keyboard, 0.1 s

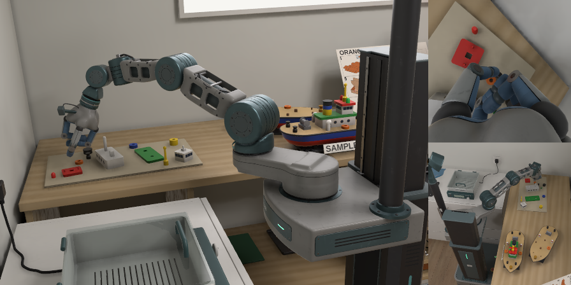R -483 500 1441, -45 89 -7, -15 0 99, 17, tips 0 -14 157, -23 0 97, 0 22 161, 14 0 130. Base. Camera 557, -1 32 95, 100 4 0

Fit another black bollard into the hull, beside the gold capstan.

> d5 r9 w1 x1 thumb 0 -3 1
